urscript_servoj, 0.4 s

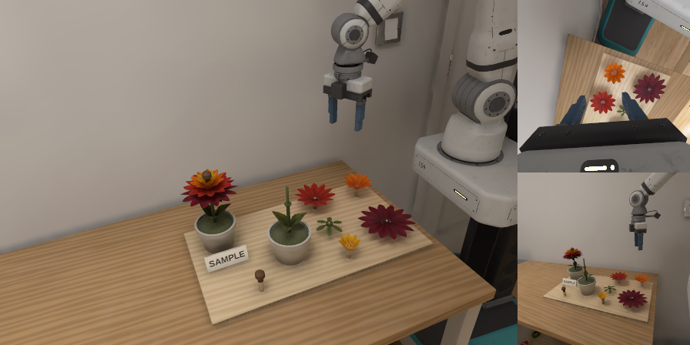R joints 10 1 128 0 51 -38, 411 -62 1030, 0 0 -100, -47 88 0, 66. Torso joints 489. Camera 834 745 1449, -19 -83 -53, -96 27 -8
servoj([0.1727, 0.0218, 2.2313, -0.0044, 0.8922, -0.6595])
rq_move(101)
set_torso([0.489])

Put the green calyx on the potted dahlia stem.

servoj([0.0334, 0.1768, 2.2036, 0.0093, 0.7625, -0.8338])
